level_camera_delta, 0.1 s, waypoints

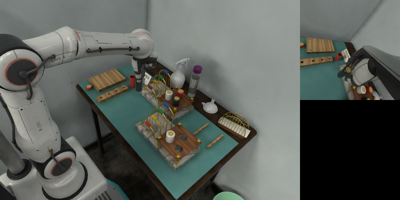R -23 606 809, 0 100 3, 12 -3 99, 28, tips 21 42 176, 34 93 178, 9 89 177, -14 61 80, -31 59 73. Base. Camera 808, 3 69 73, 100 -5 0

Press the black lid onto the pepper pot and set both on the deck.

R524479457499501500485t501514496i499491498m500494498r500500500l501500501 B500501500
